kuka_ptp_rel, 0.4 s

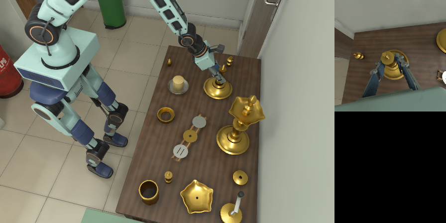R joints -21 46 0 102 5 -4 -3, 647 238 95, 55 21 -81, 34 -94 -1, 35. Torso joints 405. Base. Camera 676 -526 932, -19 51 -84, 94 34 -1

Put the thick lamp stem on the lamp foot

PTP_REL {A1 -0.16, A2 0.31, A3 -0.07, A4 -0.03, A5 0.08, A6 -0.23, A7 0.06}
GRIP(51.7)
